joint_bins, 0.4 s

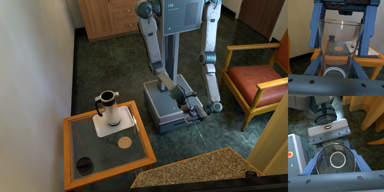R joints 13 -6 90 -157 95 -71, 563 -97 646, 11 48 -87, 97 -24 -1, 68. L joints 27 -12 33 77 -79 61, 560 -119 596, -5 -99 -11, -100 5 0, 61. Torso joints 660. Camera 1348 -585 1692, -69 16 -70, 28 96 -6

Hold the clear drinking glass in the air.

127 127 129 126 127 127 255 128 128 128 128 128 128 118 128
